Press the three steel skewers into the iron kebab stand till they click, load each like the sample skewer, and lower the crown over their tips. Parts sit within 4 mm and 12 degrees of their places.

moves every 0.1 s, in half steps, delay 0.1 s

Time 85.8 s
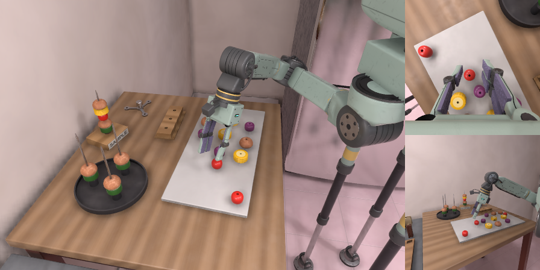C539 R509637405474592472425500566041e577619485

hold
hold
R499516502499500497500
R499532502
R499544502
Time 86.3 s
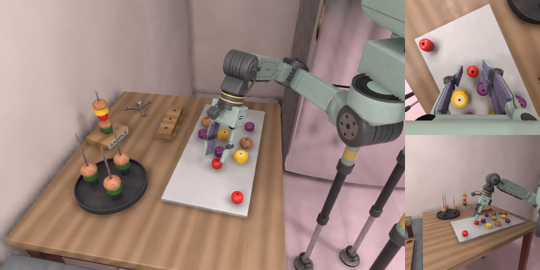C539 R511639406476593472424500565041e579620486

R500542500
R500526500
R500510500
hold
R500500500500500500487
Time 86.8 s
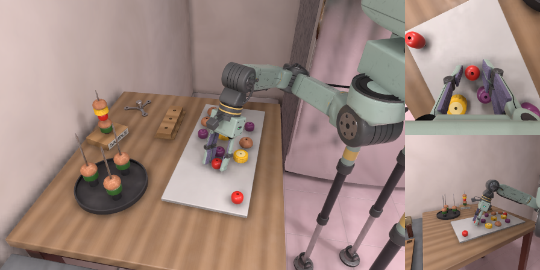C539 R511647406476593471424501565041e581625486

hold
hold
hold
hold
hold
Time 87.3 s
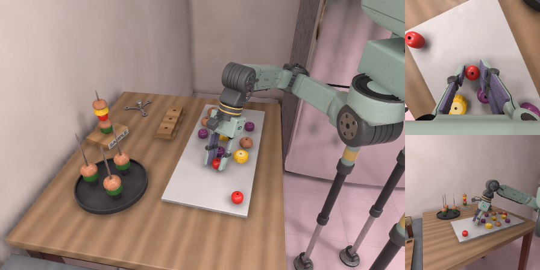C539 R511647406476593471424501565030e581625486

hold
R496472500e486490497
R487444500500504500500
R458428498500510500500
R429428496500516500500
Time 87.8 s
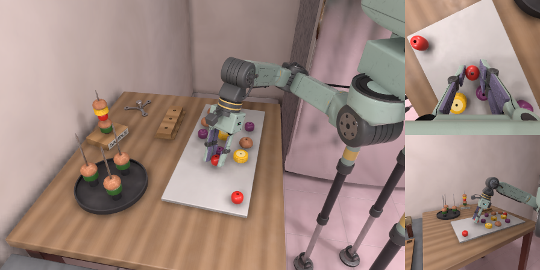C539 R509642406476593471424501565029e579623485

R410432495500520500500
R407438496500520500500
R406440497499520502500
R402438497499522502500
R402438497501524503500
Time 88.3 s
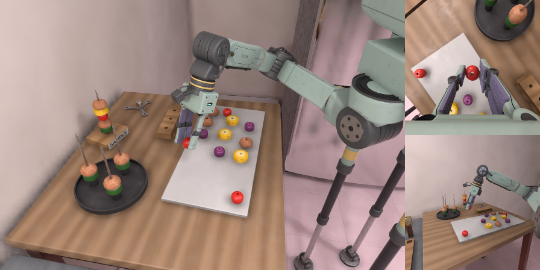C539 R488625405473593475436501576029e562607479

R403438496502524501500
R404440497501522503500
R404442497501522503500
R402444497501522503500
R403448496501522503500
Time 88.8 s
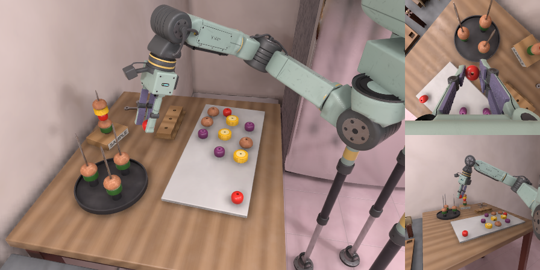C539 R461607404468593482454501589029e543589462

R411464498501520503500
R426484499501518503500
R456498501
R481500501
R496500503502502501500
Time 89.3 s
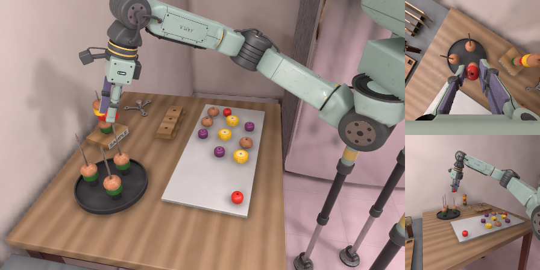C539 R444601403466593486466501594029e536584451

hold
hold
hold
hold
R500508500499500502500
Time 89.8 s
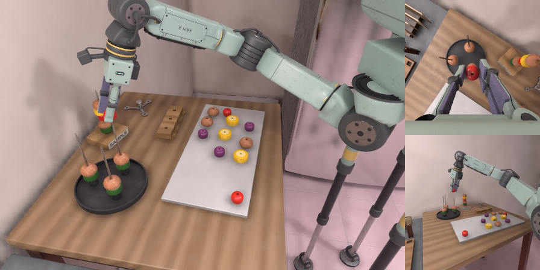C539 R443601403465593487466500594029e536583451

R498514499
R500520500
R500524500
R500540500
R500560500
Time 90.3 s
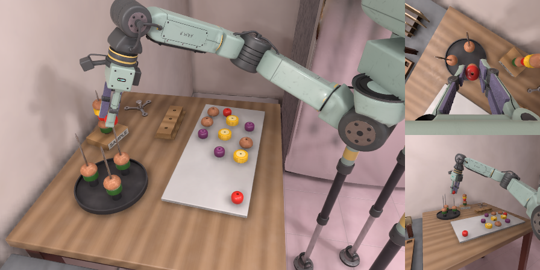C539 R443606403465593487466500594029e536585452

R500586500e500550521
R500600500e503562524
R500594500
R500572500500500500511
R500542500
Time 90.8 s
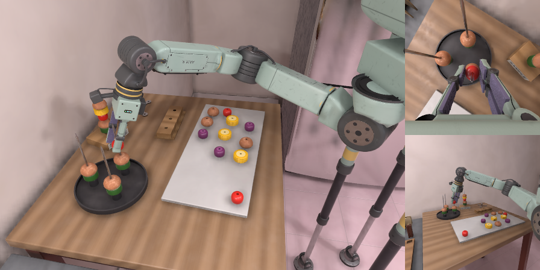C539 R443629403465593487466500594029e537599458

hold
hold
hold
hold
R506476501
R516456504500498500500
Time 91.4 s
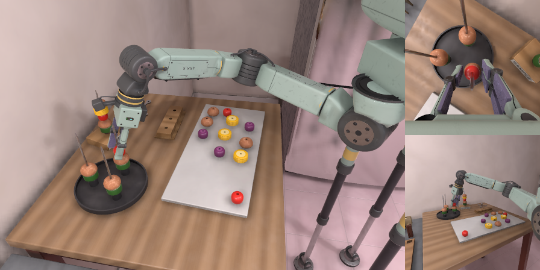C539 R443631403465593487466500594040e537600458

R542458511
R566482513500494500500
R584502500500482500500
R593512479498470499500
R594520464499464497500
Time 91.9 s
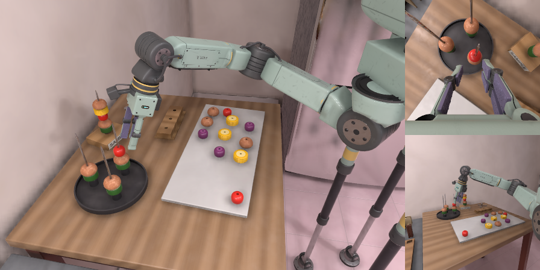C539 R458625404465592484458500591040e546599468

R590520459501462498500
R589520457501460498500
R588520459499460497500
R588520459499460497500
R588520459498462499500
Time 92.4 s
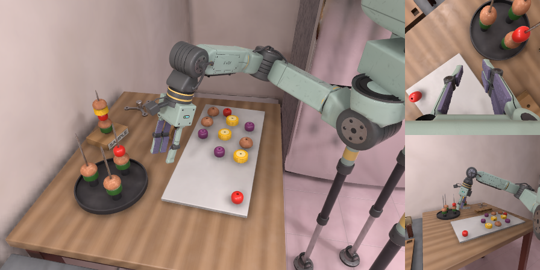C539 R478629395472593475433500575040e552604473

R589520457498462499500e511534508
R591520458499460497500
R591520458499460497500
R590518459500460500500
R588520459500460500500
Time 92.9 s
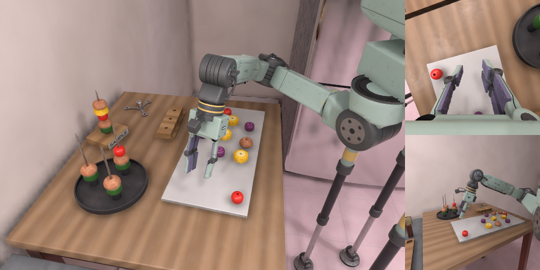C539 R501634384482593467412500548040e556612476

R588520459499462497500
R572516466499468497500
R559512475501474498500
R534506484500484500500
R513502493
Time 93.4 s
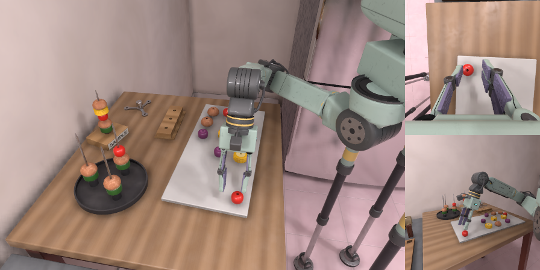C539 R521638375492593463402500520040e556616475

hold
hold
R497516501501500498500
R499534502
R499544502
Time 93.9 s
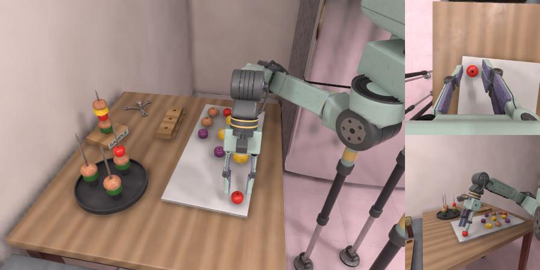C539 R522639374493593463402500518040e555617475

R500540500
R500526500
hold
hold
R500498500500500500488
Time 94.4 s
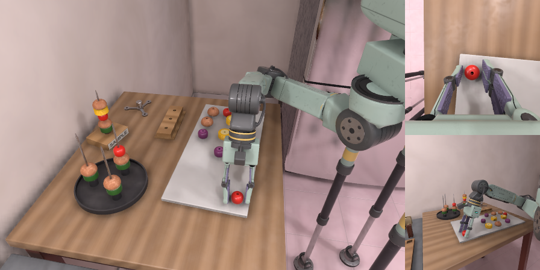C539 R522647374494593463402500517040e557622476

hold
R500500500
hold
hold
hold
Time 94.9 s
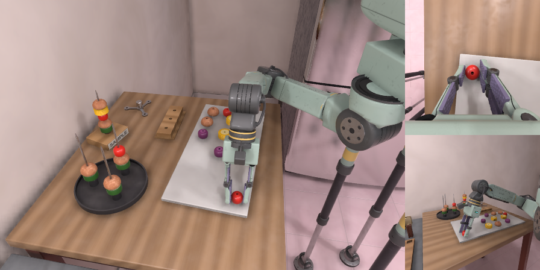C539 R522647374494593463402500517030e557622476

hold
hold
R496474500500502500500
R484446500500506500500
R455434503500514500500
R426436506500522500500
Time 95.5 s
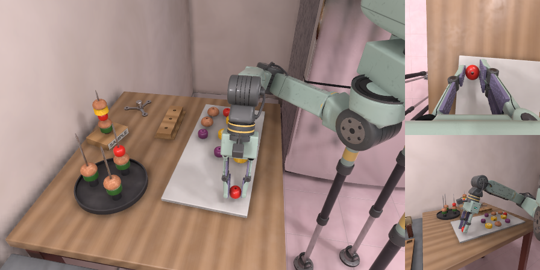C539 R518639375492593463402500522029e555616475

R408440507500528500500
R403444507500530500500
R399446507500532500500
R399448507500532500500
R400450508499532502500
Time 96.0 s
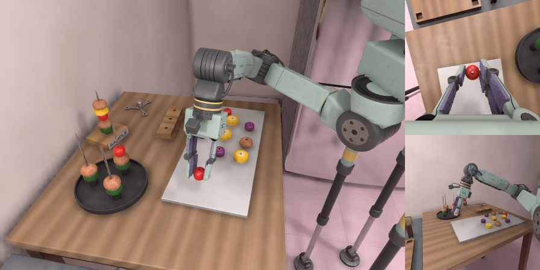C539 R496625377485593466410501544029e548605470

R399448507501532503500e467460464
R399448507501532503500
R399448507501532503500
R398450509499534502500
R398448509499534502500
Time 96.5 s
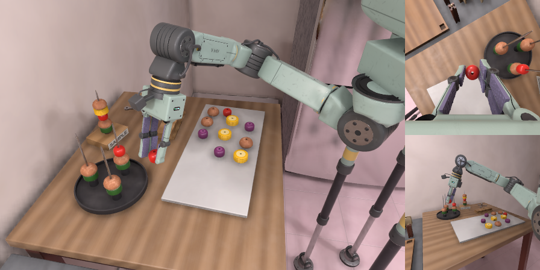C539 R470612379476593472426501567029e539594460

R398450509502532501500
R398454509502532501500
R408470507501530503500
R424488507501526503500
R456498506
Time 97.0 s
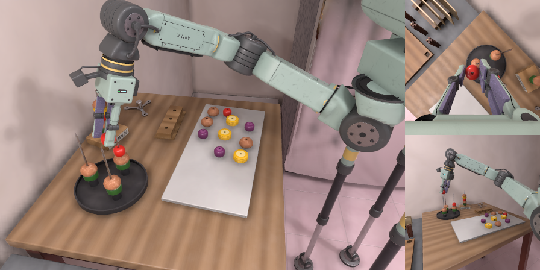C539 R444601381470593480448502586029e530582441

R483500502501506503500
hold
hold
hold
hold
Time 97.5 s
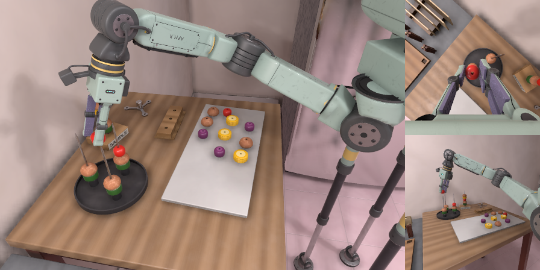C539 R442601381468593481450501587029e529582439

R500508500
R501514498
R501520498
R500524500
R500540500
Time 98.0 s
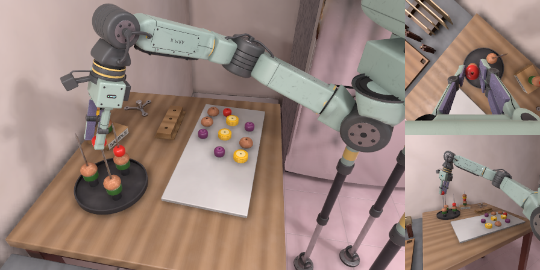C539 R442604381468593481451501587029e529583440

R500560500
R500586500
R500600500
R500594500
R500574500500500500511
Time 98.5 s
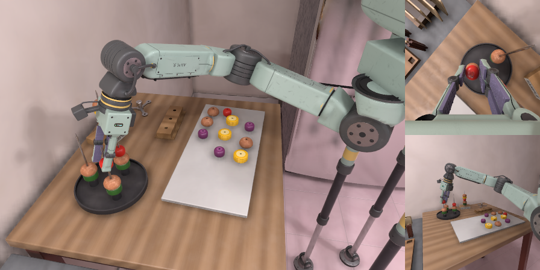C539 R442625381468593481451501587029e529594446

R500542500
hold
hold
hold
hold
R505476503
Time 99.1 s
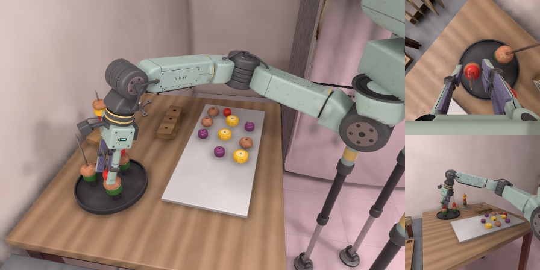C539 R442631381468593481451501587040e529597448

R514456508
R539458525e524488531
R562482545500506500500e543500559
R573498566500516500500e561504578
R576508579500526500500e566502576
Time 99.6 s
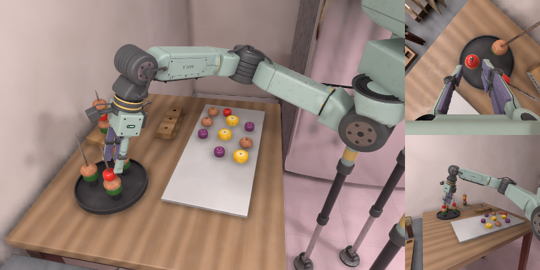C539 R449624385467593482452500588040e534594453

R575514585501532498500e571506572
R573518589501534498500
R573516589499534497500
R573516589498536499500
R571516588501536498500
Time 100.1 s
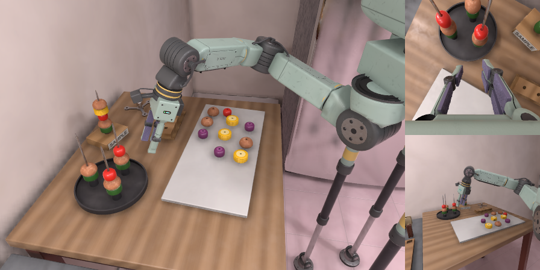C539 R470627409463593492480500598040e558596475

R571516588501536498500
R571514588499536497500
R574516591499536497500
R573516589501536498500
R573516589501536498500
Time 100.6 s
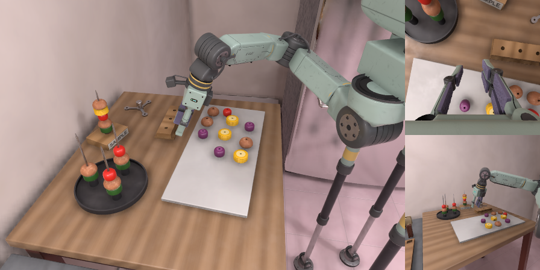C539 R489631431462593504511500599040e581598486

R571514588500534500500
R571514588500536500500
R571514588501536498500
R572516586501536498500e590516505
R573516589499534497500e590520501
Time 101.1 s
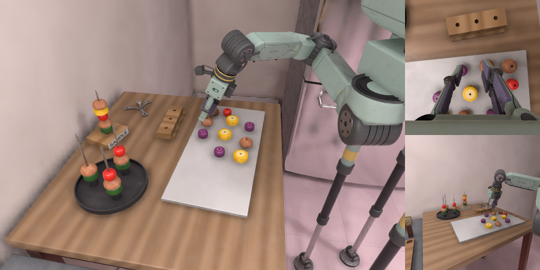C539 R505634452465592515539500592040e601600489

R570516585501534498500e588520497
R560516575501530498500
R549516558501524498500
R528510533500514500500
R510504512
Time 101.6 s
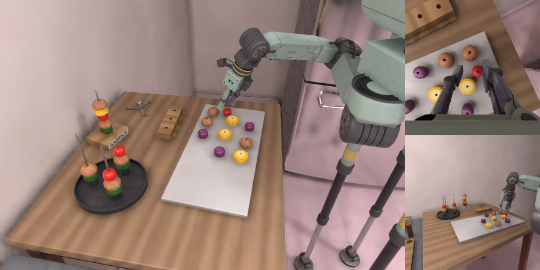C539 R522638471471593523562500578040e621605488

hold
R500500500501500498500
R501502498
R501518498
R498534499
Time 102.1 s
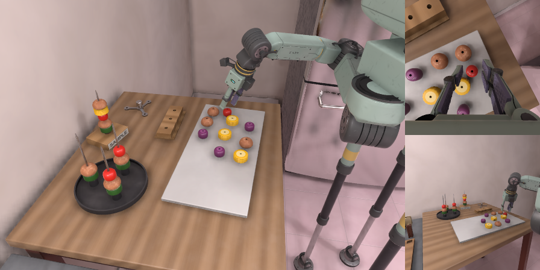C539 R523639473471593524564500577040e623606488

R500540500
R500538500
R501524498
hold
hold
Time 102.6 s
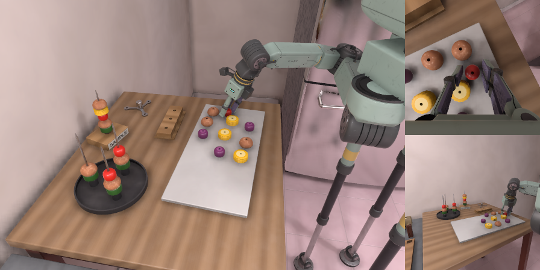C539 R523647473471593524564500577040e624610488

R499500502500500500488
R499500502
hold
hold
hold
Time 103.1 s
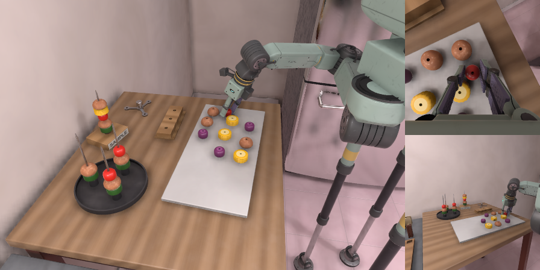C539 R523647473471593524564500577031e624610488

hold
hold
R497474496
R490448490500498500500
R465438472500492500500
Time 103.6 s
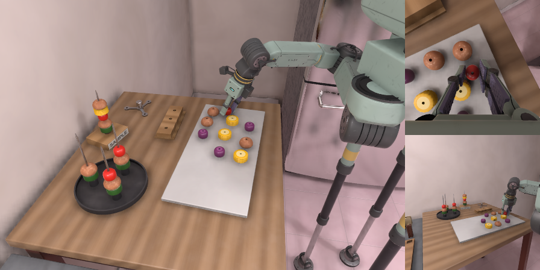C539 R522642472471593524564500577029e622607488

R441446453501486498500
R423452441501482498500
R419458436500480500500
R419460436499478502500
R419460434499478502500
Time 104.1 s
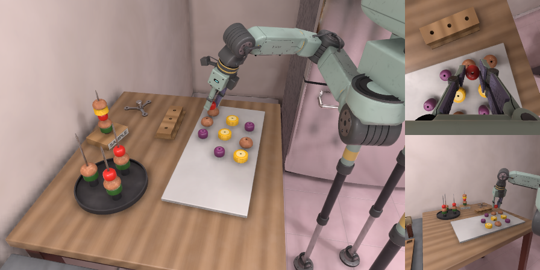C539 R506631459469593520553499585029e604598489

R418460433499480502500
R417460435500480500500
R418460433500478500500
R418460433499478502500
R418460433499480502500
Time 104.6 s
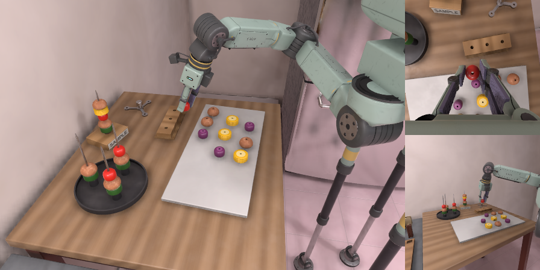C539 R483620441466593513534500594029e575589482

R419462436499480502500
R417460435501480503500
R419460436501480503500
R420460437501480503500
R419460434499478502500
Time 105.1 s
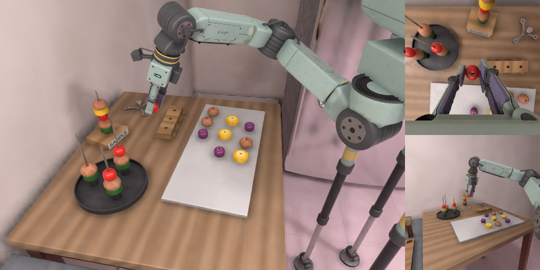C539 R462609424464593506517500599029e554582468

R419462436499478502500
R415464434502480501500
R415472434502480501500
R414480431501478503500
R413492433499478502500
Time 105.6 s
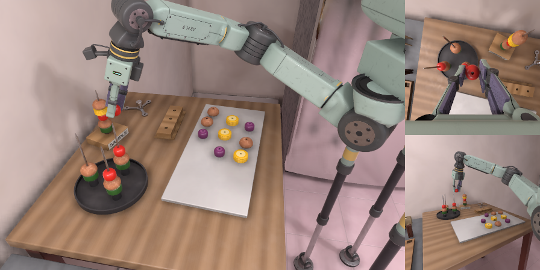C539 R440601406464593499497500600029e535579447

R415498434501480503500
R425502442501482503500
R440504455501486503500
R465504477501492503500
R486502492
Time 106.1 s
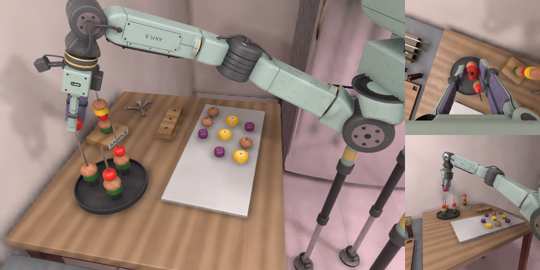C539 R424601393464593494484500599029e525579427

hold
R501500503499500502500
hold
hold
R499506502
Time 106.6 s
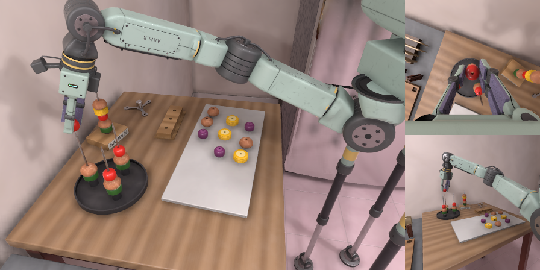C539 R423601393463593494483500599029e524579425

R498512499
R498520499
R498524499
R500540500
R500560500
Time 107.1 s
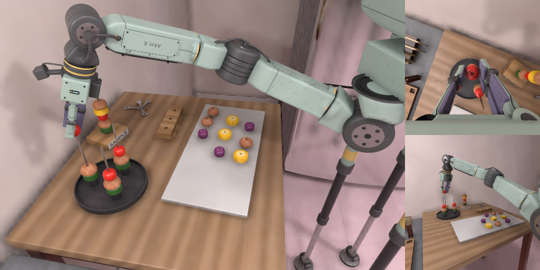C539 R423605393463593494483500599029e524581427

R499588502
R499604502
R500598500e498556533
R502574501500500500511
R500540500
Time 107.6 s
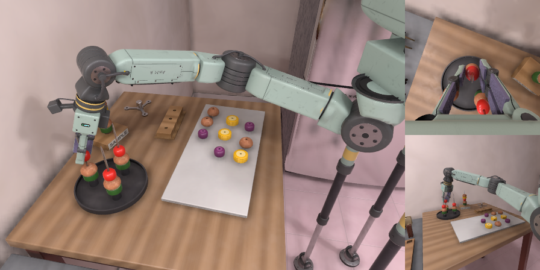C539 R423629393463593494483500599031e524594436

hold
R500500500
hold
hold
hold
R500472500
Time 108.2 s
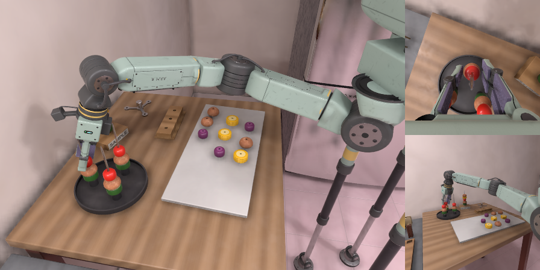C539 R423631393463593494483500599040e524595437

R500442500
R500410500
R504400502500498500513
R513406505500496500500
R530426516500492500500
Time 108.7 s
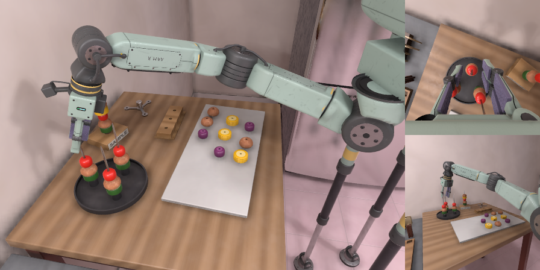C539 R424610393463593493482500598048e524585432

R556458530500484500500
R583480544500478500500
R597502552498476499500
R596514549499474497500
R596528549499474497500
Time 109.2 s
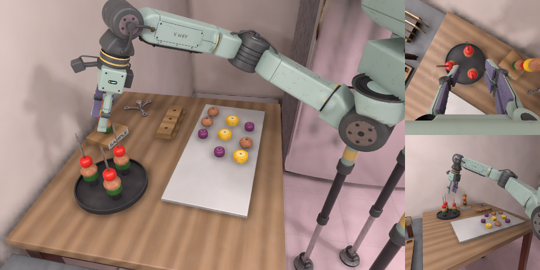C539 R444606404464593487465500594053e537585454

R593538547499474497500
R594542548499476497500e569554582
R591544546499476497500
R591544546499474497500
R593544547499474497500
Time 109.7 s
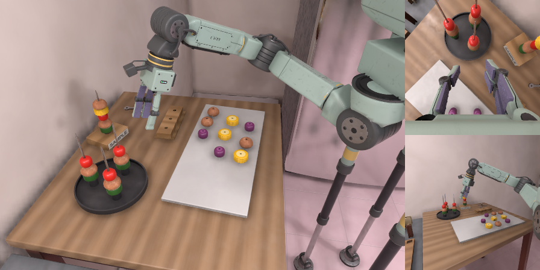C539 R465614414468593480447500585053e552594471

R594544548499476497500
R594544548499476497500
R594544548501474498500
R594542545501474498500
R593542547499476497500
